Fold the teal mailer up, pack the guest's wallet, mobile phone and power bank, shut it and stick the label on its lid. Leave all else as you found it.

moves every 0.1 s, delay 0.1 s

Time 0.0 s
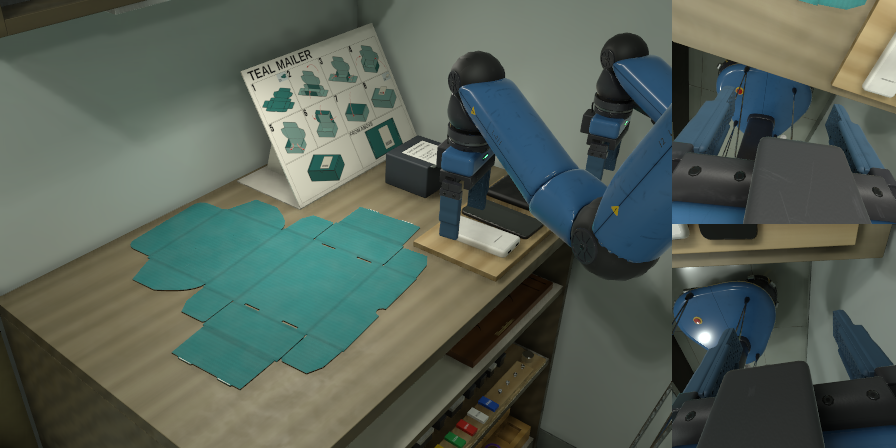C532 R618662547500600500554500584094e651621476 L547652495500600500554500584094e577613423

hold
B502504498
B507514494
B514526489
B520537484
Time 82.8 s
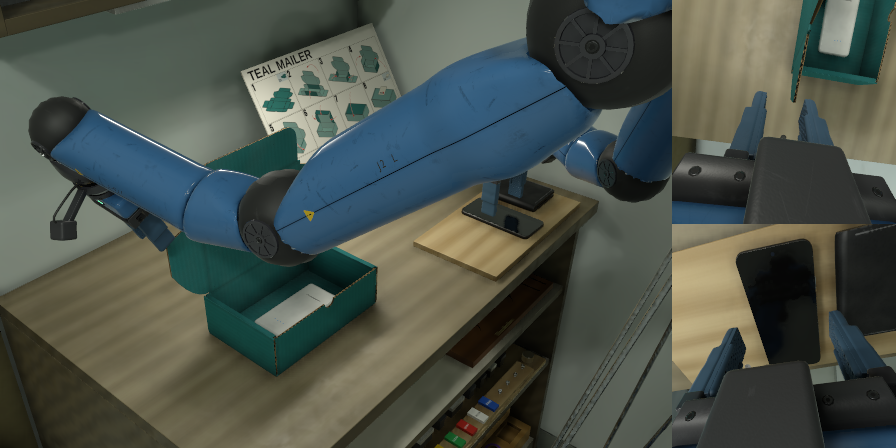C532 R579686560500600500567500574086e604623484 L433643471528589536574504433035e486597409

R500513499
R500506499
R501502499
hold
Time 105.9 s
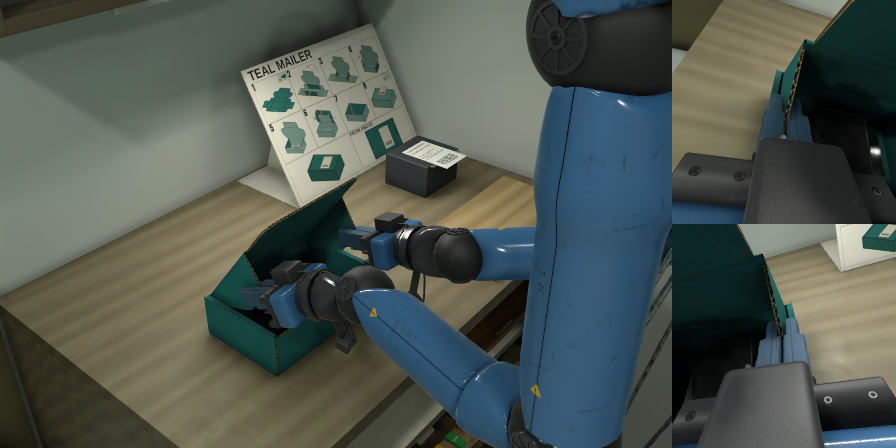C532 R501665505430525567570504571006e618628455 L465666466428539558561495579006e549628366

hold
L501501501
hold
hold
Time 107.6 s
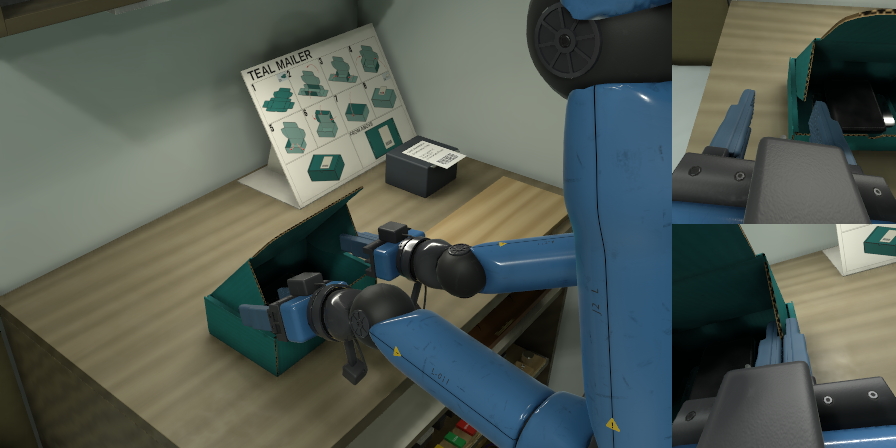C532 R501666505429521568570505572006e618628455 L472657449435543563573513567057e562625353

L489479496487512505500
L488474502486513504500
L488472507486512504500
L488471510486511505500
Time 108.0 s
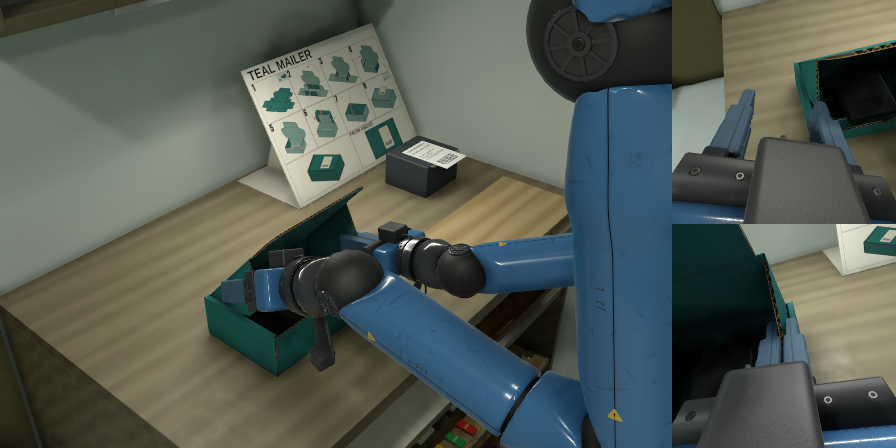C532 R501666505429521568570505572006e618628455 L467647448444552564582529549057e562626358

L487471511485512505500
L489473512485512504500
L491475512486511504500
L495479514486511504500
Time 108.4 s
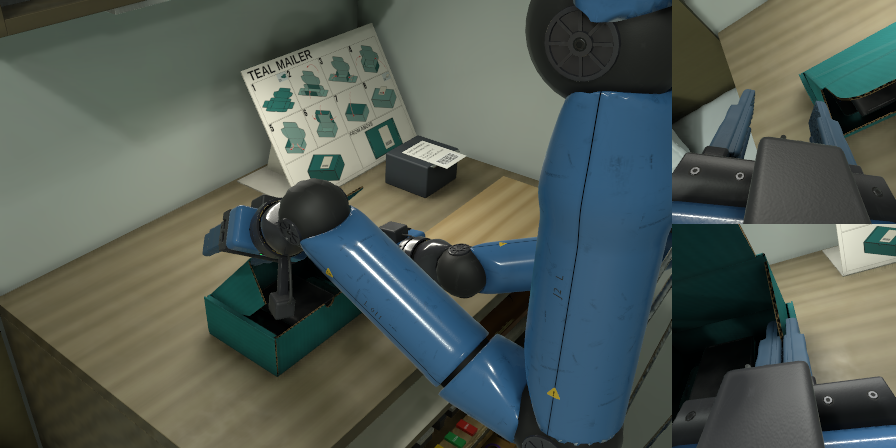C532 R501666505429521568570505572006e618628455 L462635453451562561586544525057e550628369

L500484518486512504500
L506490521486512504500
L512496523486512504500
L515500526486512504500
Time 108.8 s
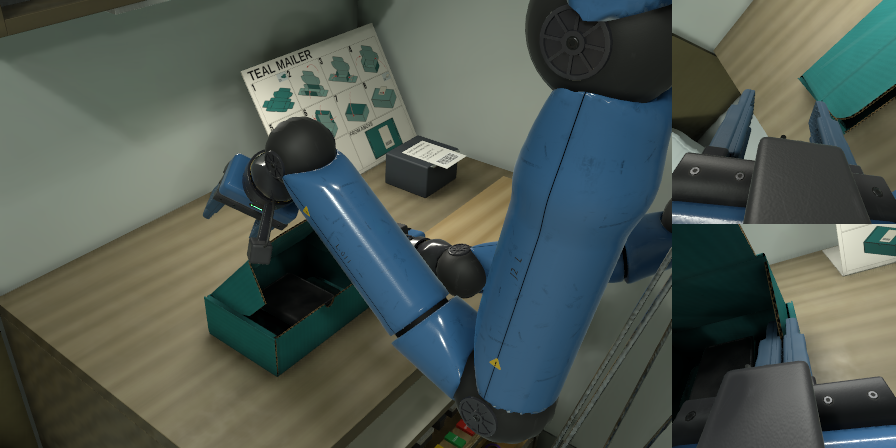C532 R501666504429521568570505572006e618628455 L463629461457572555585552499057e538628379

L517502527486511504500
L518503527486511504500
L518503527486512503500
L518503527486512503500
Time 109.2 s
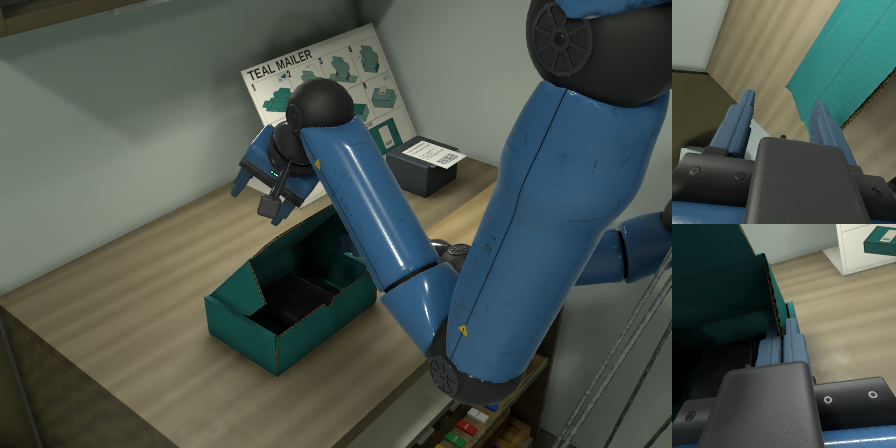C532 R501666504429521568570505572006e618628455 L471630473461580546579554473057e533626389

L518502528486512504500
L518502527487512504500
L517503525488511504500
L511502516491507503500
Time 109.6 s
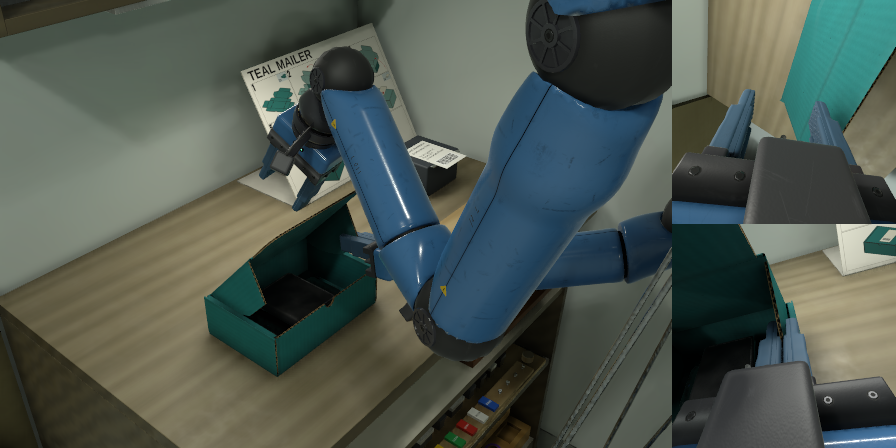C532 R501666504429521568570505572006e618628455 L479631485463586535569550448057e530623402

L504500507
hold
hold
hold
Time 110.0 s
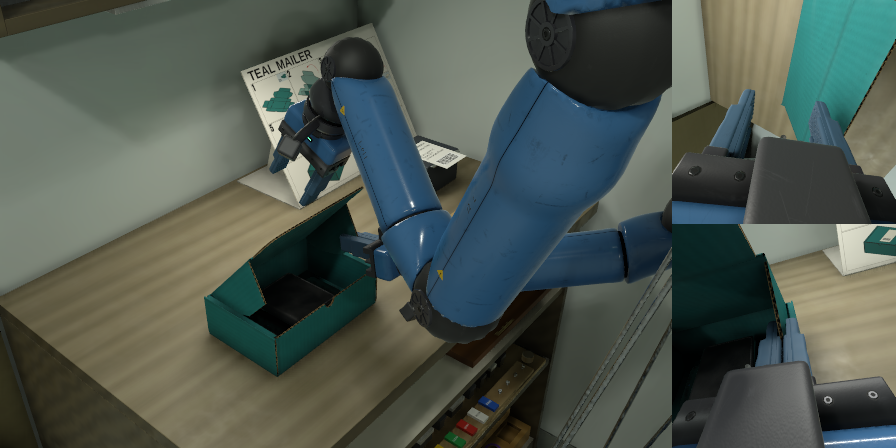C532 R501667504429521567570505572006e618628455 L481631488463587531566549442057e530621406

L500500500
L503503498500500499500
L511510490499500498500
L516516484497500497500
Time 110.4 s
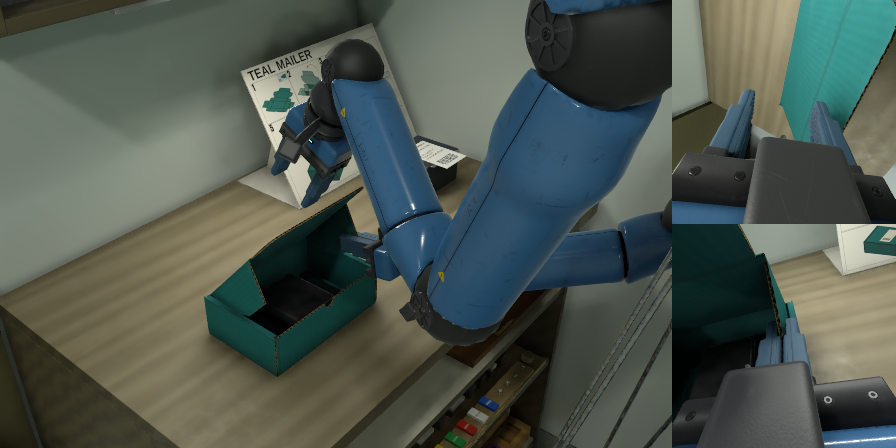C532 R501667504429521567570505572006e618628455 L483632487464588531566548442057e531621406

L514519486496500495500
L509520491496500494500
L506523494495500495500
L503525497495500495500
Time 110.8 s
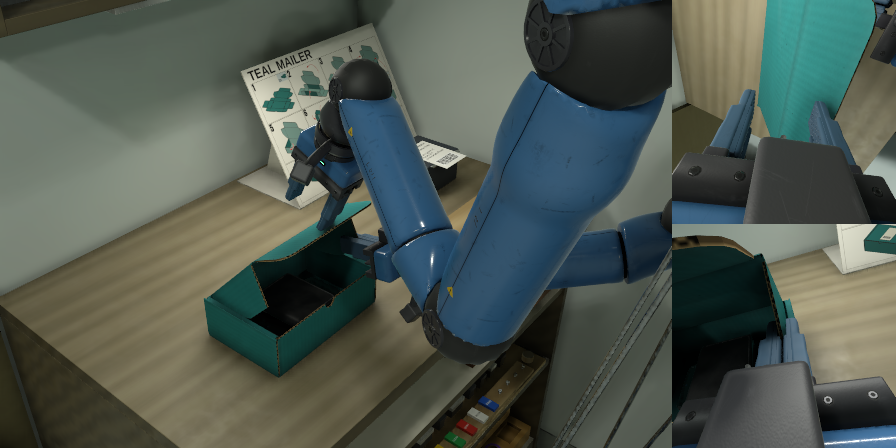C532 R501667505429521567570504572006e618628455 L488640482470592527569540440057e533623401

L500524500
L496522502
L493521505
L493517506
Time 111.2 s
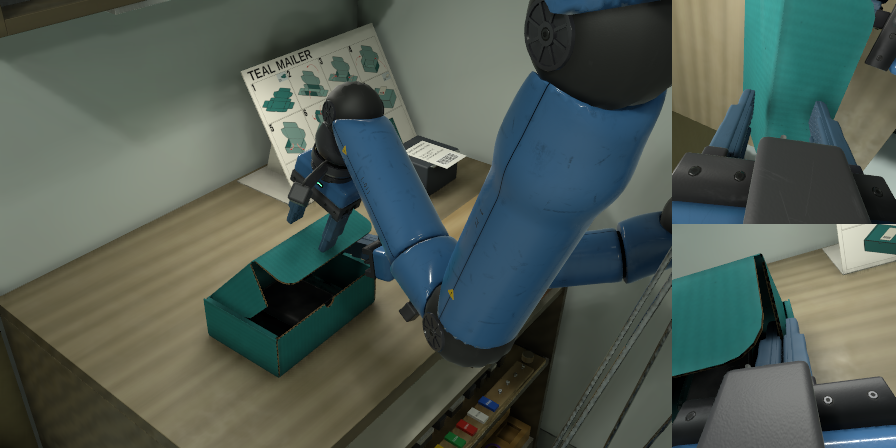C532 R501667505429522567570504572006e618628455 L487650482473594523571535439057e533624400

L495510504
R500499500501499500514 L499501501
L504492496
R501499500501498500500 L506487494
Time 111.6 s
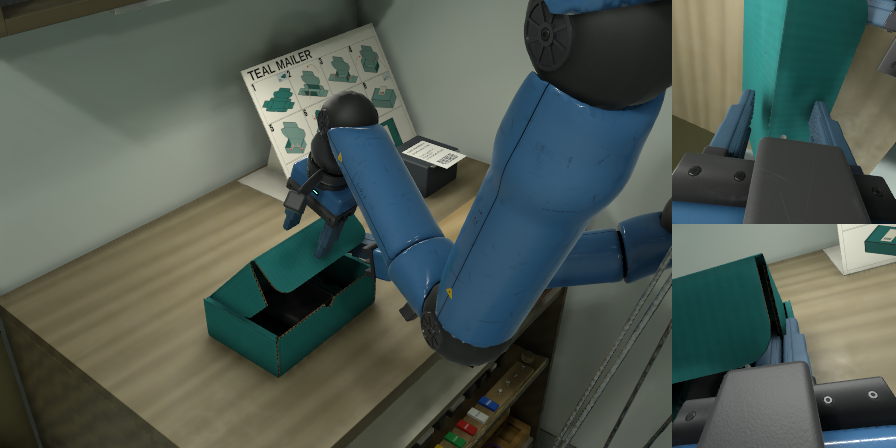C532 R501667505429521567569504572006e618628455 L486652483473594523571535439057e533623401

R503499498501498499500 L504491496
R509499494501499499500 L501498499
R518496484
R525494481500498498480
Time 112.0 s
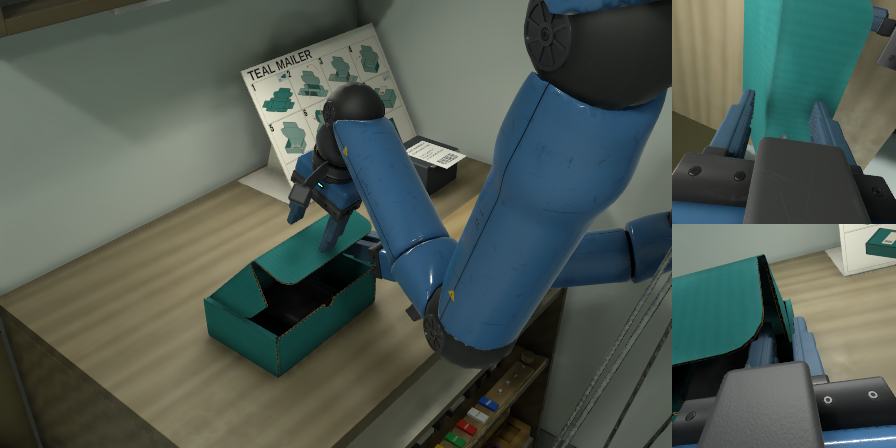C532 R504666503428521566568502574020e620628455 L488649482473593523571536439057e533624400

R524496494498495495500
R517499507496493493500
R507501512496492493500
R501502513497492494500
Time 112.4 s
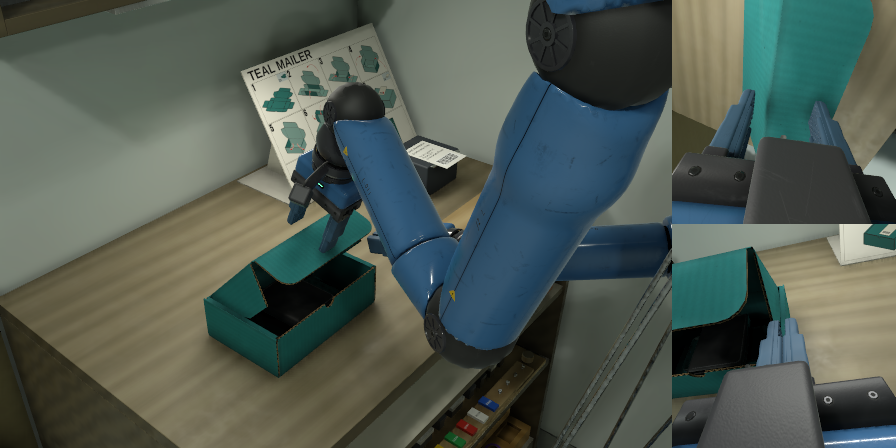C532 R513665501425529559562500579000e632627452 L488649482473593523571536439057e533624400

R498502512497493494500
R494503510497493494500
R489503509497493494500
R486504508497492493500
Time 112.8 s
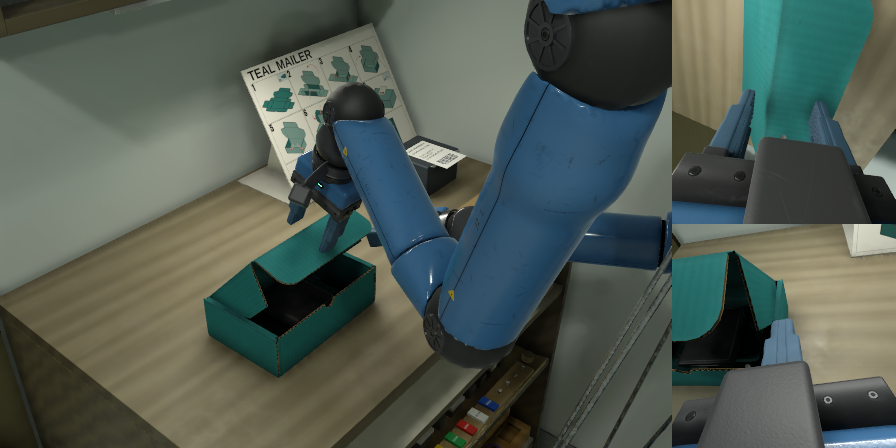C532 R511666506422539549553499585000e631627449 L488649482473593523571536439057e533624400

R483506507496491492500
R480507507495490492500
R482506505496491492500
R486505504497493494500
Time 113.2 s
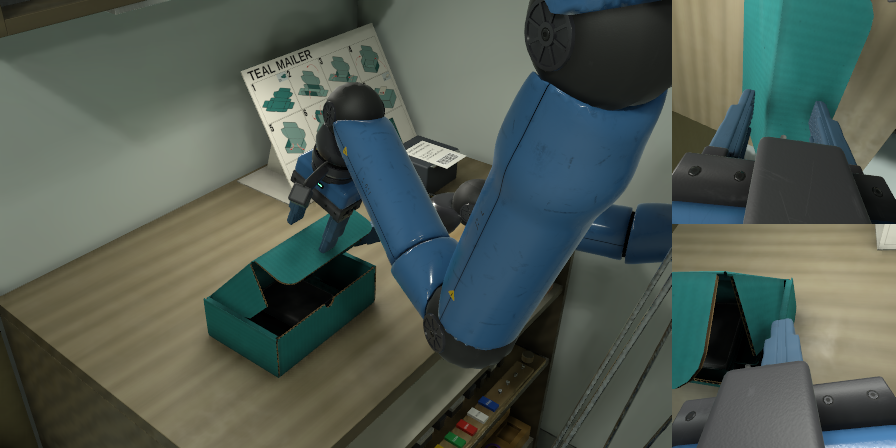C532 R503669510421550535541500591000e621628452 L488649482473593523571536439057e533624400

R492508502498496496500
R497511501
R500512500
R500510500
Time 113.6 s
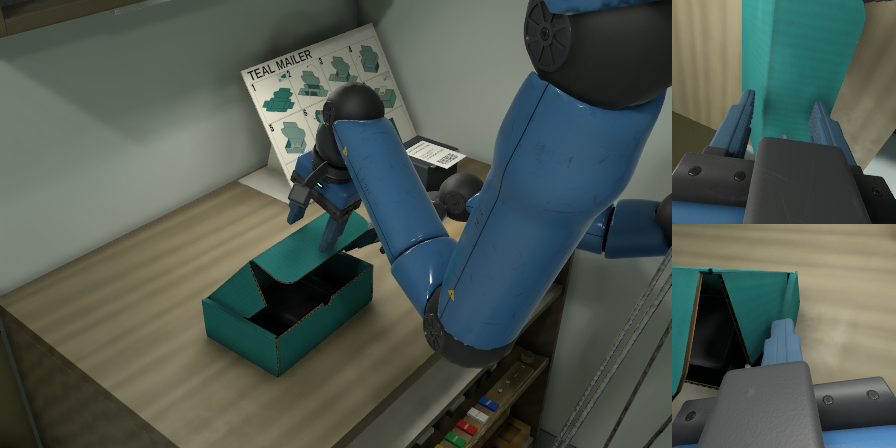C532 R500673511422555530536500593000e616628455 L488649482473593523571536439057e533624400

R501511499
R501513500
R501514500
hold
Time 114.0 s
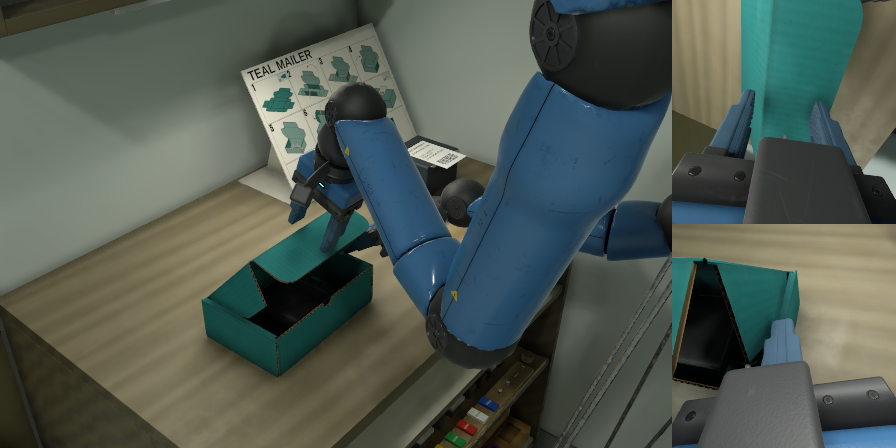C532 R500673511421552531536500593000e615628455 L488648481473593524570536439057e533624400

hold
L495509503500498500500
L492517504500495500500
L492519504
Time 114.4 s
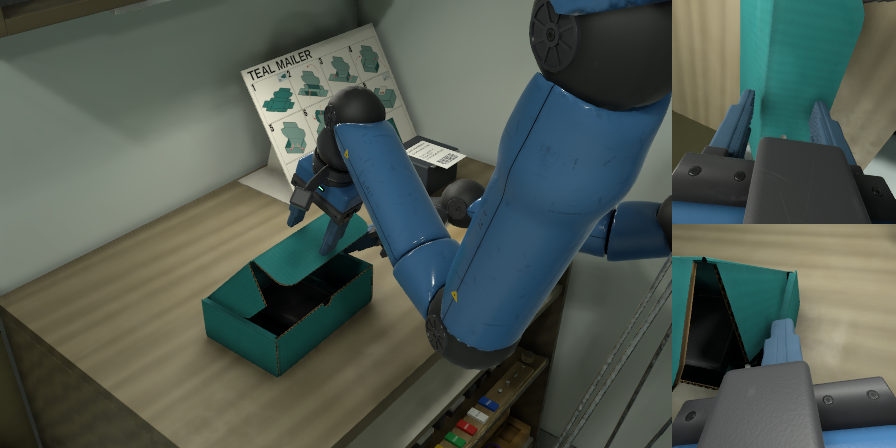C532 R500673511420552531536500593000e615628455 L488651482472593523572536441057e533624400

L493519504
L493523504
L494526504
L496525502
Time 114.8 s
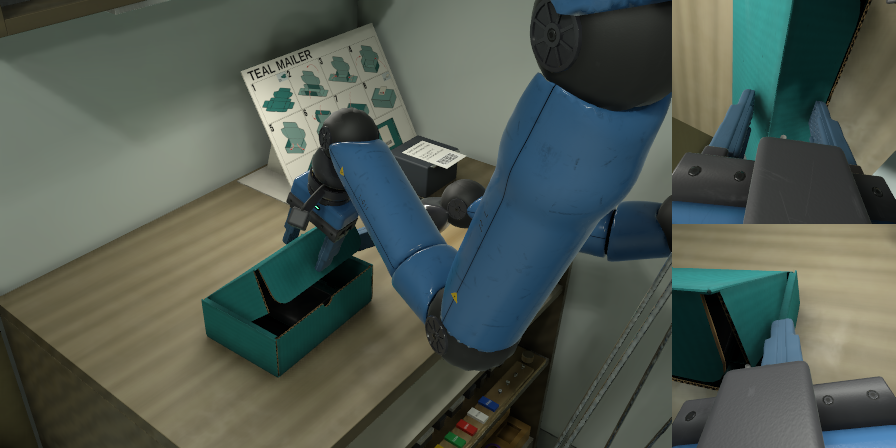C532 R500673511420552531536500593000e615628455 L486659483472593522573536442058e533624399

L498521501
L499516500
L500513500
L501511499
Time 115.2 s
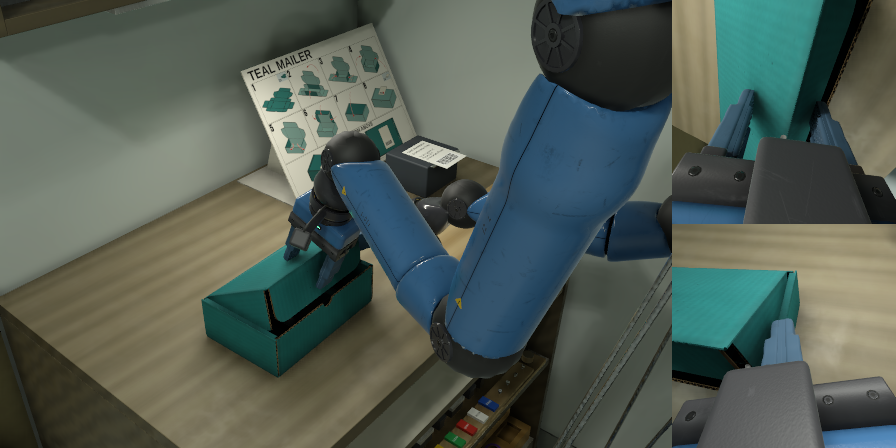C532 R500673511420552531536500593000e615628455 L486666482471593523573537442059e534624398

L502509498
L502508498
L501507499
L500505499
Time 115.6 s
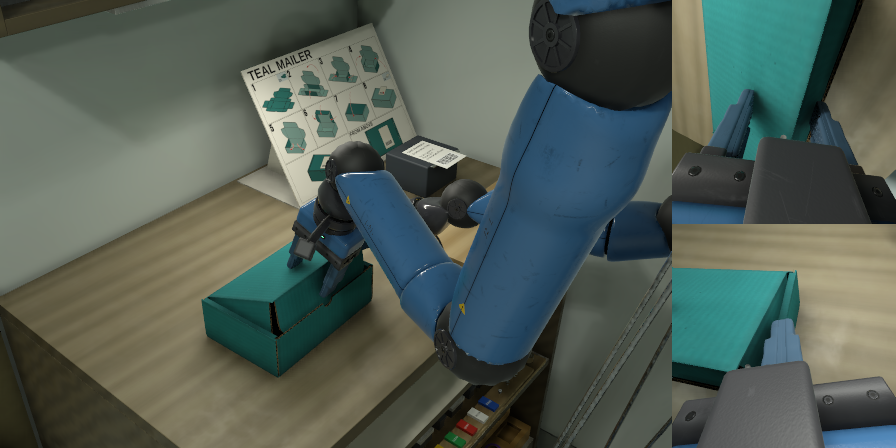C532 R500673511420552531536500593000e615628455 L487669481471593523573537442059e535625395

L500503500
hold
hold
R496505500499497497500 L502504499499500499520
R495497500498496497540 L504506497
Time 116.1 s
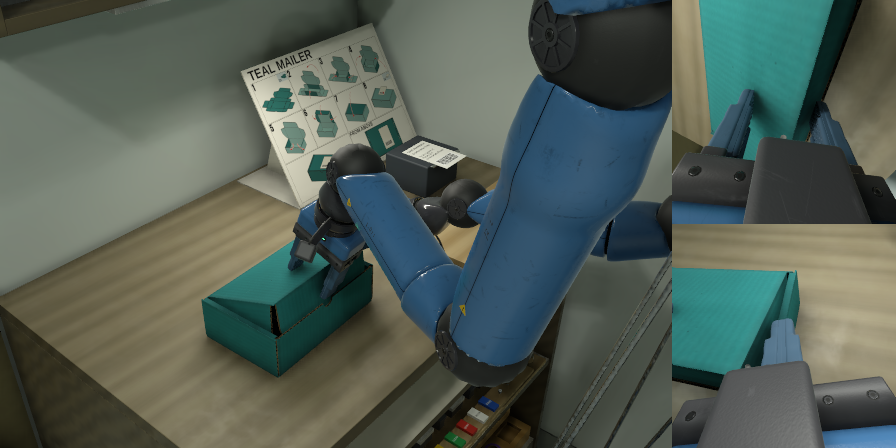C532 R500673511420552530536500593000e615628455 L488670481471593523573537442059e535625395

R506489499494502501540 L505506496
R520483498490509505540 L504505496
R529484502489512506540 L504508496
R529488511489512506540 L505514496
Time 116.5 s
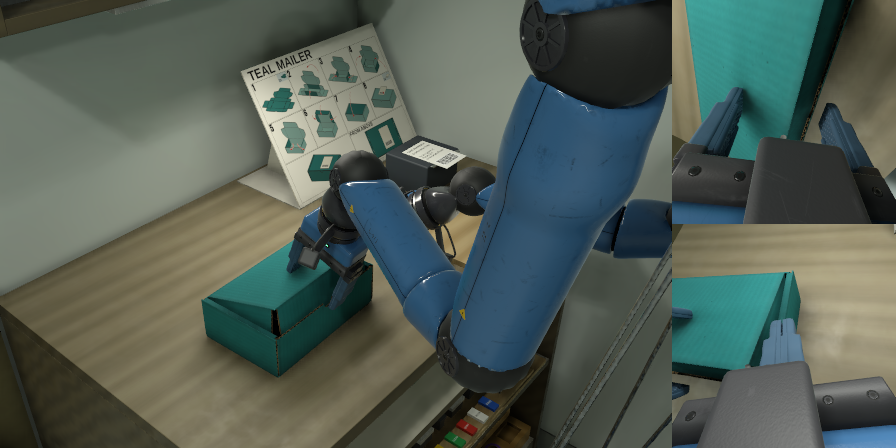C532 R505668510420553529541512591007e619628453 L489672480472593523573536442079e536626393

R526494521488512507533 L504517497
R523499527488513507500 L502517498
R522501530488513506500 L501515499
R523500530488512506500 L501511499
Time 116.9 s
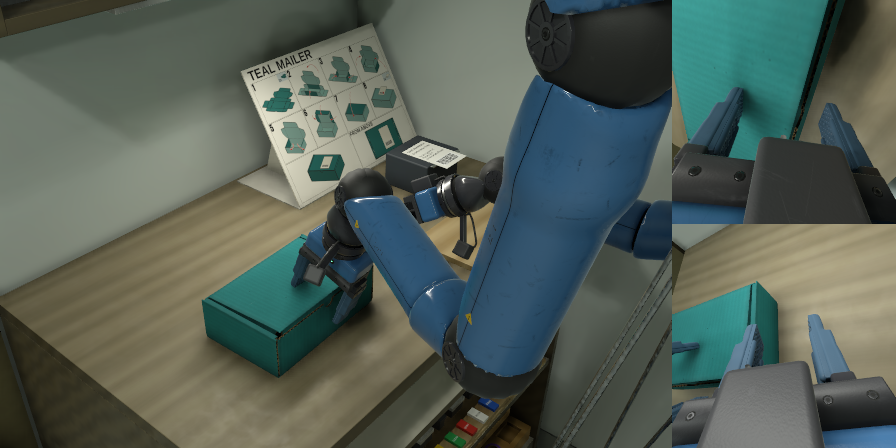C532 R517666520421551535555532577047e623628448 L490679479472593523573536442079e537626392

R524500530488512506500 L500506500
R524500530489512506500 L500501499
R522501530489513506500 L499486499500501495500
R522501531488513506500 L494469499501501492460
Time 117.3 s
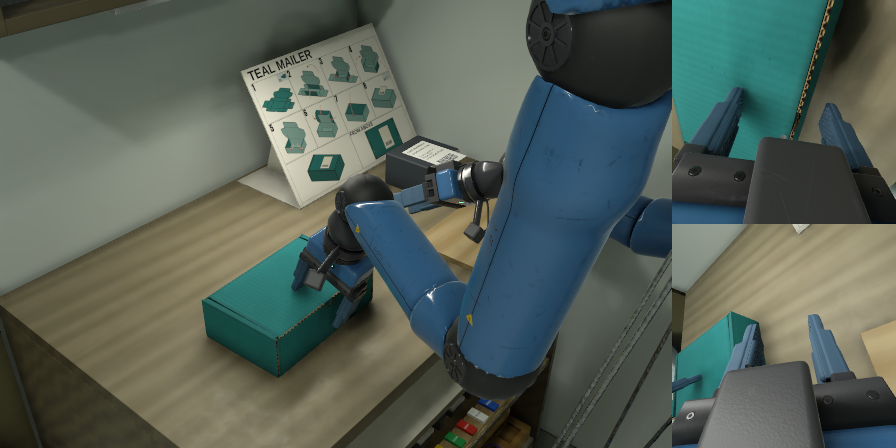C532 R527666533423550540563550559047e621628447 L491679479472593523573536442079e537626391

R523500530488512507500 L479463496502502491460
R524499530488513507500 L465469491502503490460
R523500529488513506500 L457477489502502491500
R523500529488512506500 L454483488502502492500
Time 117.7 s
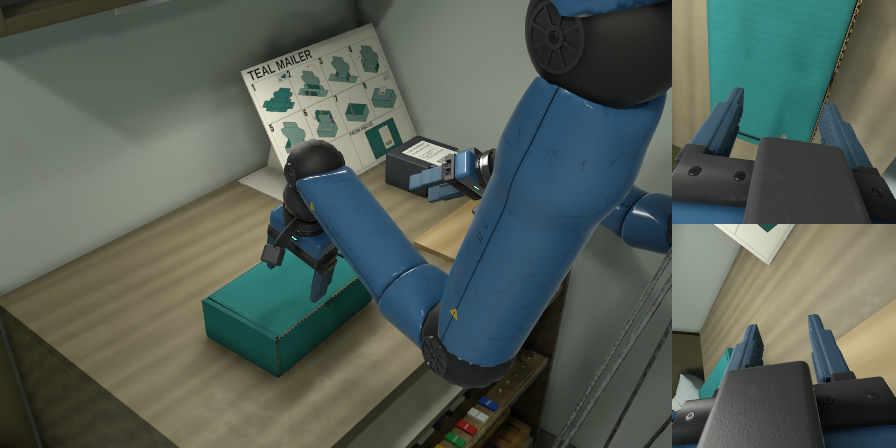C532 R538666546426550545566566535047e618628449 L480665476487595527576527440071e532625394

R523500531489512506500 L459487489501502493465
R524501530488513506500 L468489492501501494500
R524500530488513506500 L482494496
R524500530488512506500
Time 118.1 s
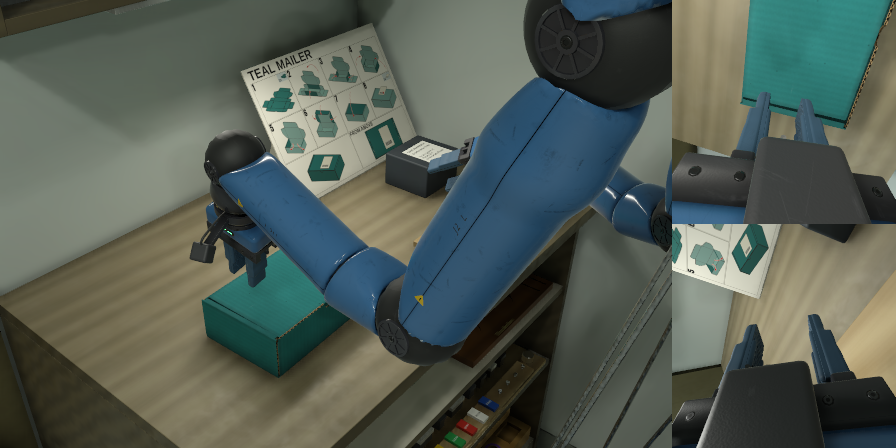C532 R548666559430552549563577510047e615628454 L463660472497596529577521439028e520621399

R524499530488512506500 L500499499500500500500
R524499530488513506500
R523500529489513506500 L500500500
R523500529489512506500
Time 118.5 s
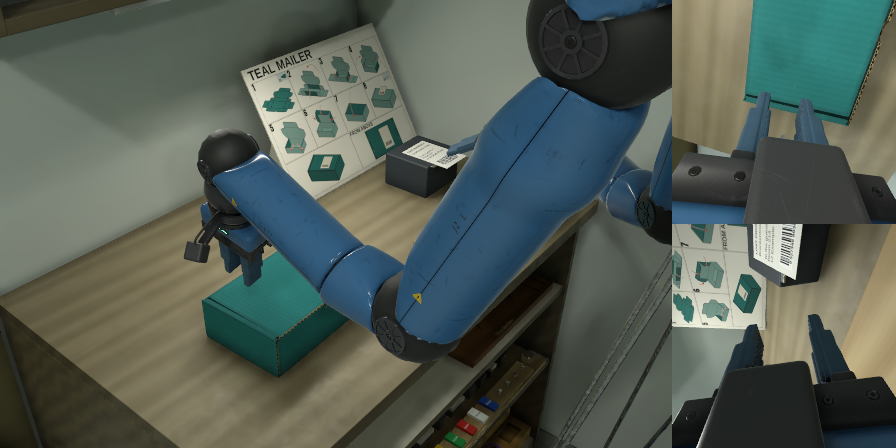C532 R559666573434554552555582484047e613628463 L463660472497596529577521439028e519621399

R522500528489511505500
R519499524490510504500
R512499514494506503500
hold
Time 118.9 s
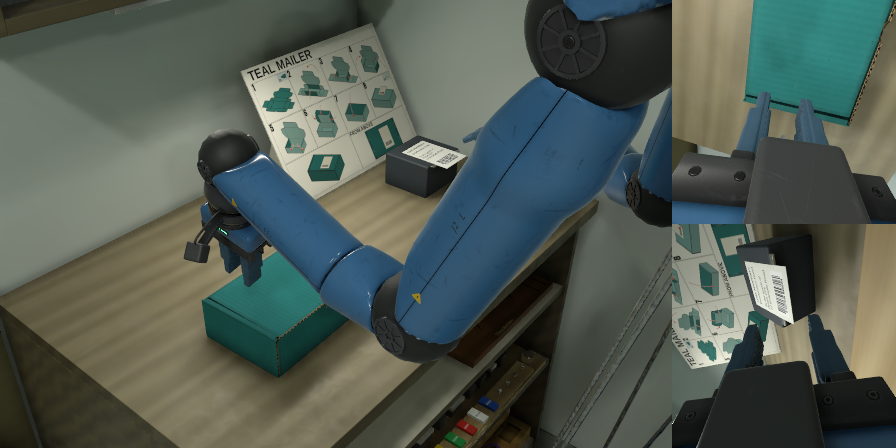C532 R567665584438557553544582463047e612627472 L463660472497596529577521439028e519621399

hold
hold
hold
R492512508503500503500
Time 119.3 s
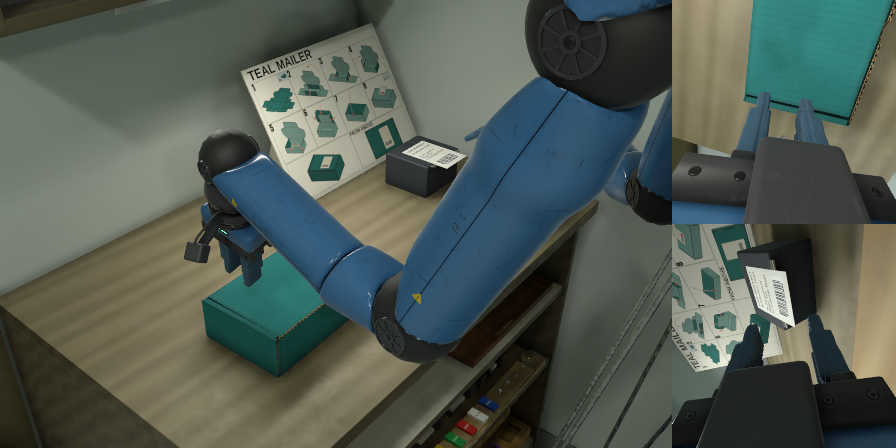C532 R568665584438557553544582463047e612627473 L463660472497596529577521439028e519621399

R485522516505500506500
R482518518504501505500
R482510517
R485504514
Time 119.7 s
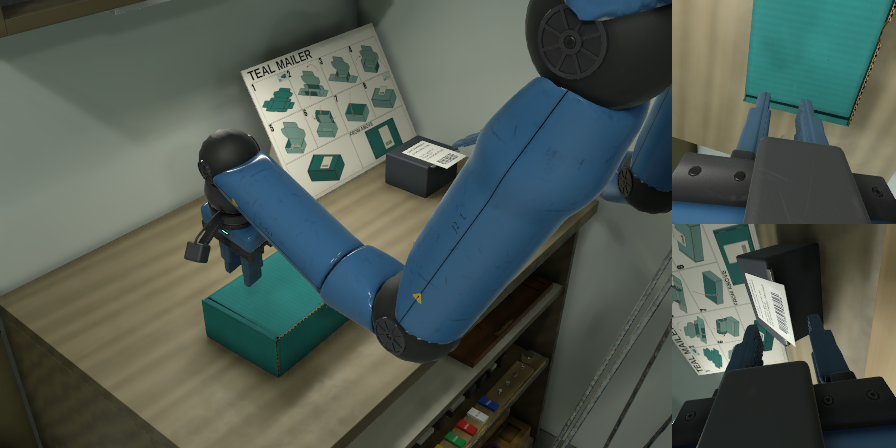C532 R561672591435550557538586467047e611625479 L463660472497596529577521439028e519621399

R489500509501500500500
R494499504
hold
R500500500
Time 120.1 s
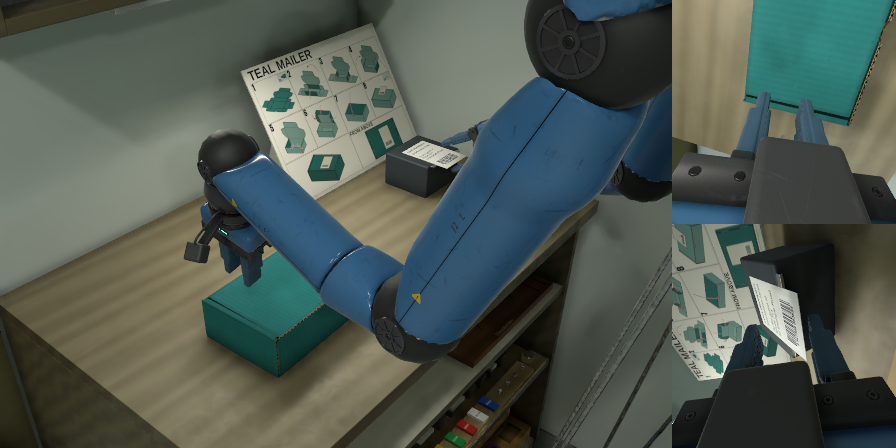C532 R557673594435550557538587467047e609624484 L463660472497596529577521439028e519621399

hold
R500500500500500500460
R500500500500500500460
R500499500500500500460
R500499500500500500460
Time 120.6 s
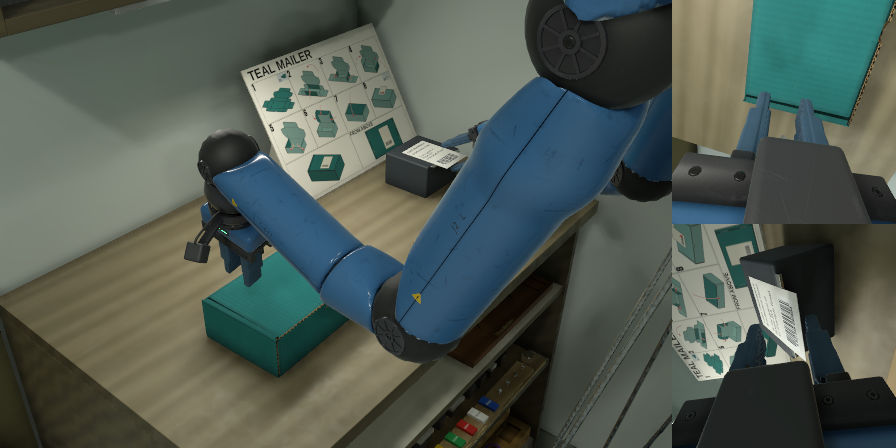C532 R557673594435550557538587467028e609624484 L463660472497596529577521439028e519621399

R500500500500500500472
hold
hold
R501501499
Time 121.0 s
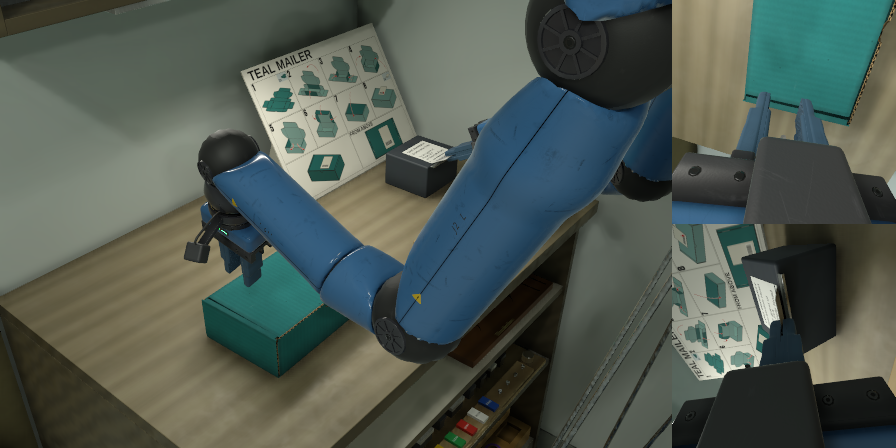C532 R557673594435550557538587468000e609623485 L463660472497596529577521439028e519621399

R501499499
R501488499
R501473499
R500461497
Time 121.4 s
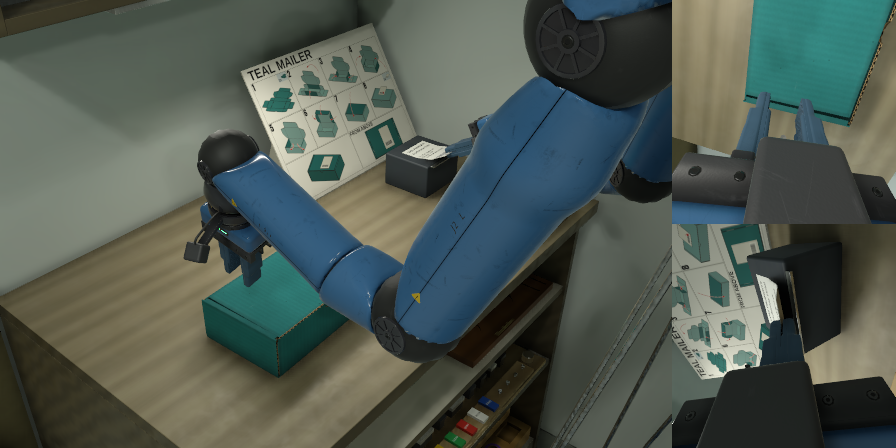C532 R557669594435550557538587467000e609624484 L463660472497596529577520439028e519621399

R497453494
R489458482
R480469469500499500500
R474484460
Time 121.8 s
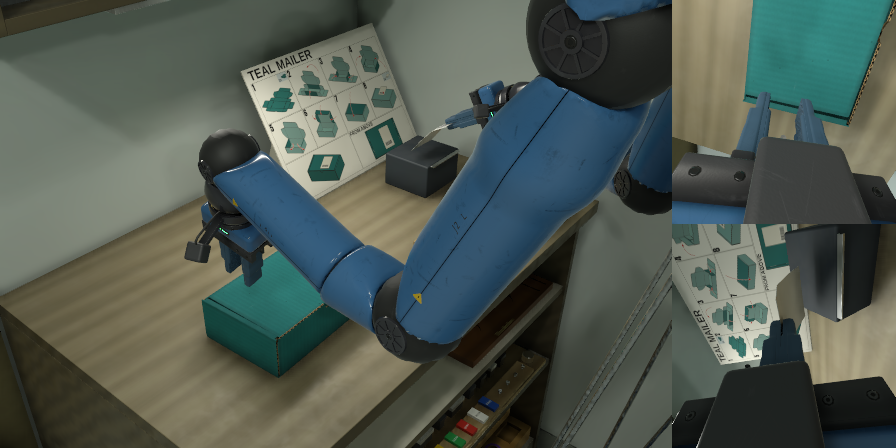C532 R554651588435550557538586467000e609625478 L463660472497596529577521439028e519621399

R472496455
R471502453
R471502453500499501500
R472502454
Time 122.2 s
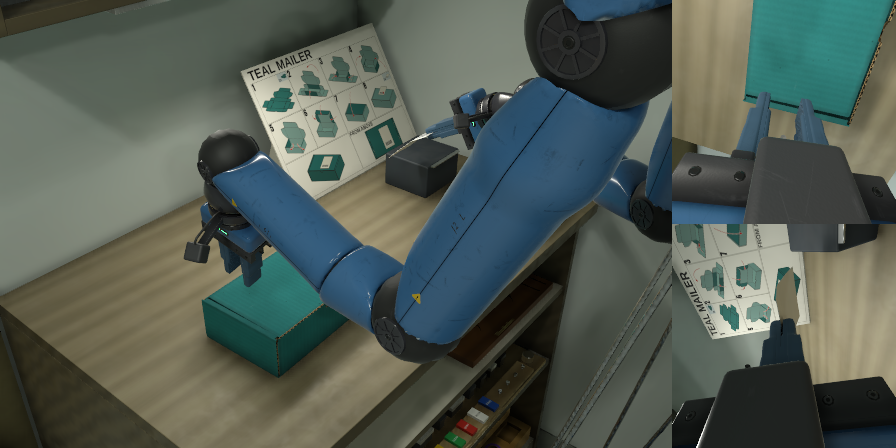C532 R542649569435550557538586467000e611628464 L463660472497596529577521439028e519621399

R472502454500499500500
R472503454
R472503454500498500500
R471502453
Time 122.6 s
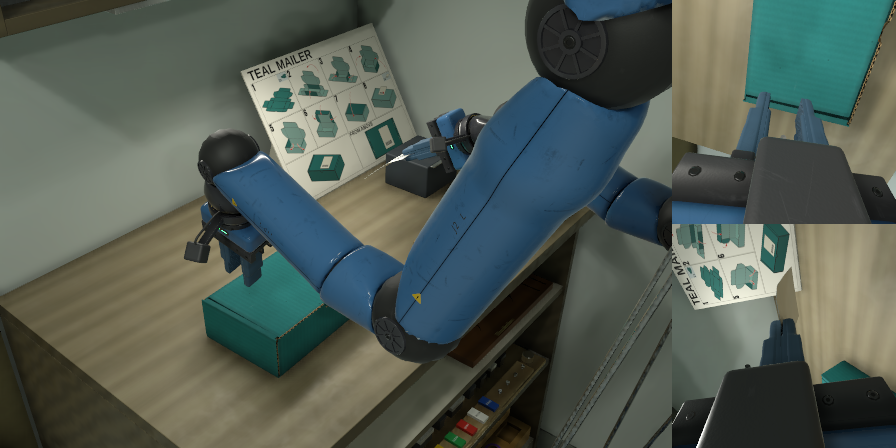C532 R529650549434550556539586468000e616628453 L463660472497596529577521439028e519621399

R471502453
R472502453
R471502453
R471503454499499501500
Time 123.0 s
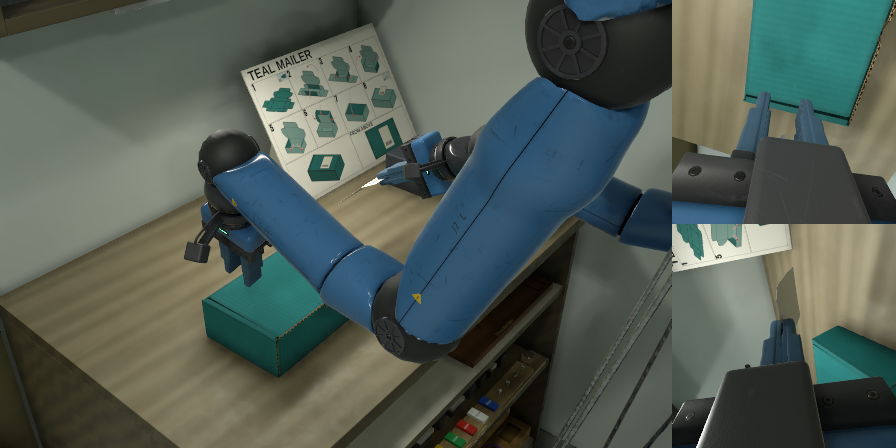C532 R516651528434550556539586469000e621628450 L463660472497596529577521439028e519621399

R471503455
R471504456500499500500
R469505456
R467506457499499500500
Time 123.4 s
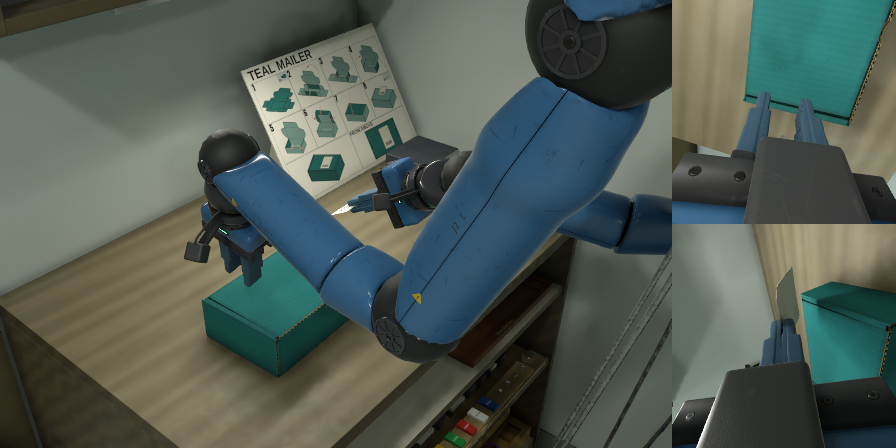C532 R503653508433550555539587469000e620628453 L463660472497596529577521439028e519621399

R467507459499498500500
R471507465
R478505473
R488502484
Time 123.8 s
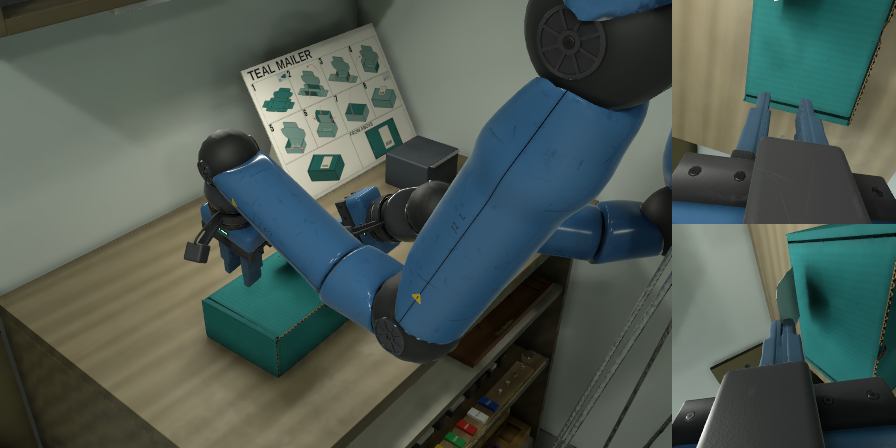C532 R490656491432550554539587469000e611628456 L463660472497596529577521439028e519621399

R496500495
R500500500
hold
R500501501
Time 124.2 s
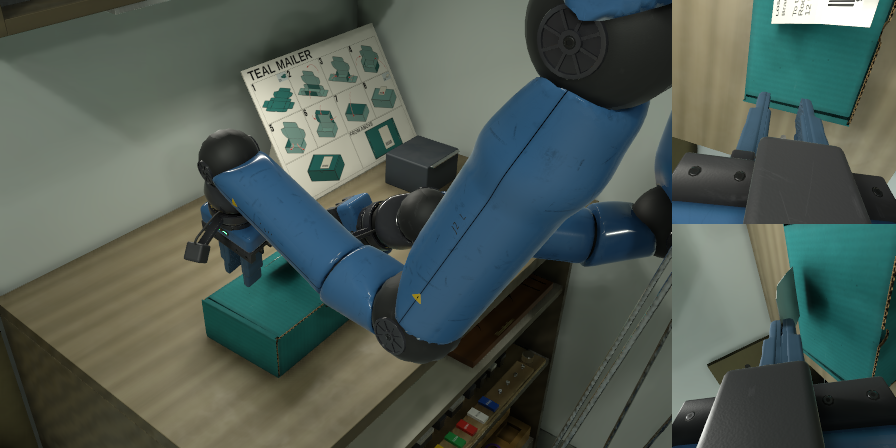C532 R488656489432550554539587469000e607628456 L463660472497596529577521439028e519621399

R497507503
R495513505
R499516502
R505516497 L502500502
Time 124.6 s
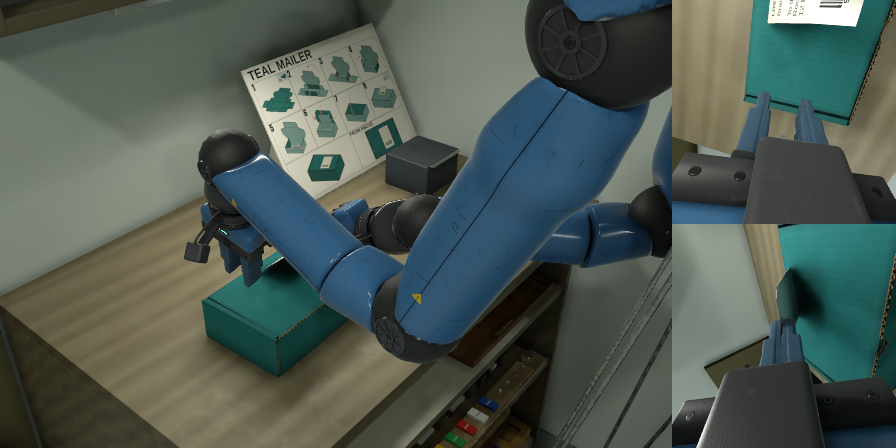C532 R486660490432550554539586469000e606628456 L463660472497596529577521439028e519621399

R508518494 L509502513497500499500
R508519494 L517503526495500497500
R507518495 L523504535493500496500
R505516497 L525507538492500496500
